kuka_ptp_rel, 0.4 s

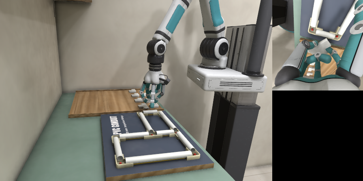R joints -27 15 134 -1 31 54, 388 168 85, 0 -1 -100, 91 -42 1, 38, tips 0 -11 147, 111 -36 130, 21 28 147, -20 28 147, 20 6 93. Torso joints 728. Base. Camera 468 1035 387, 1 -96 -28, -100 -1 3

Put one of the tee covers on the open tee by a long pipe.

PTP_REL {A1 -11.94, A2 7.16, A3 -11.56, A4 -0.19, A5 4.36, A6 34.51}
GRIP(23.1)
